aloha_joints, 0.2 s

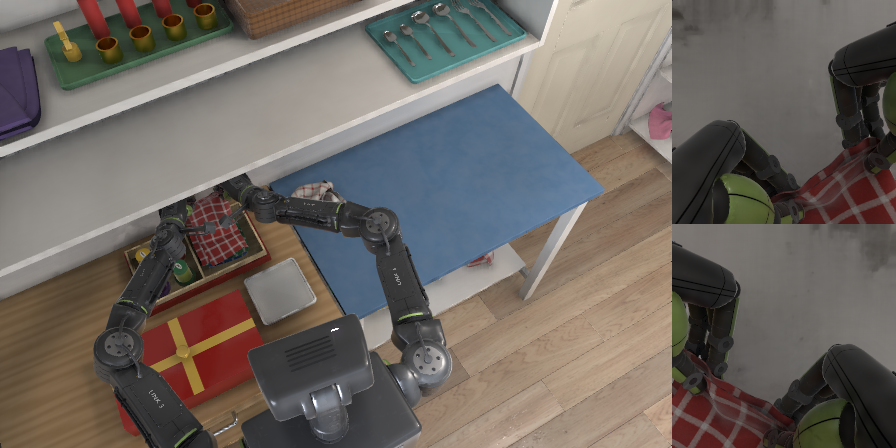R joints 94 19 -103 64 30 -29 85, 755 -39 1003, 52 26 -82, 83 9 55, 0, tips 15 33 125, 21 48 125, 4 48 126, -12 47 122, -28 88 109. L joints 98 18 -113 61 37 -17 85, 759 42 1004, 48 -31 -82, -81 18 -55, 0, tips 15 -36 126, 22 -50 125, 4 -50 127, -12 -47 122, -28 -49 109. Torso joints 373. Base. Camera -201 68 2206, 49 -23 -84, -48 -88 -4
[1.718, 0.315, -1.974, 1.056, 0.651, -0.288, 1.478, 0.00, 0.015, -0.036, 0.126, 0.022, -0.050, 0.125, 0.004, -0.050, 0.127, -0.012, -0.047, 0.122, -0.028, -0.049, 0.109, 1.634, 0.328, -1.790, 1.122, 0.530, -0.509, 1.475, 0.00, 0.015, 0.033, 0.125, 0.021, 0.048, 0.125, 0.004, 0.048, 0.126, -0.012, 0.047, 0.122, -0.028, 0.088, 0.109, 0.373, 0.000, 0.000, 0.000]

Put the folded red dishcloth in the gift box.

[1.694, 0.277, -1.989, 0.986, 0.672, -0.273, 1.471, 0.00, 0.017, -0.057, 0.119, 0.020, -0.039, 0.121, 0.004, -0.044, 0.123, -0.012, -0.048, 0.122, -0.028, -0.049, 0.109, 1.627, 0.294, -1.837, 1.033, 0.567, -0.426, 1.466, 0.00, 0.016, 0.052, 0.119, 0.020, 0.041, 0.121, 0.005, 0.043, 0.123, -0.012, 0.047, 0.122, -0.028, 0.089, 0.109, 0.374, 0.000, 0.000, 0.000]
